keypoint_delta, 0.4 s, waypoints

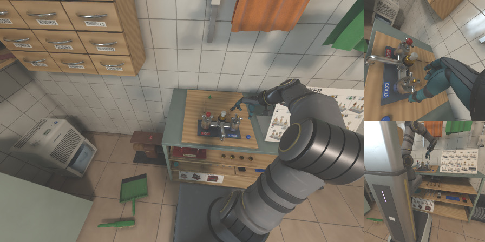R 292 472 441, 0 100 1, -66 0 75, 59, tips 13 -2 105, 16 83 106, 3 54 98. Base. Camera 1405, 0 77 63, 100 0 0

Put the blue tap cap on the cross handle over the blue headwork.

R500500500514500483485500517t500492498i503506499m500536507 B500500500
